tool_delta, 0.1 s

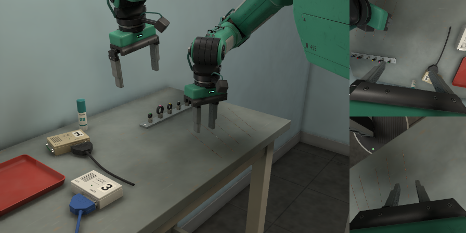R 85 439 960, 0 100 -1, -86 -1 -51, 38. L -92 285 938, 6 99 16, -70 16 -70, 110. Camera 499, 0 39 92, 100 -1 0

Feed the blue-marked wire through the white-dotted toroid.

R511500520499500507500 L500500500500500500500
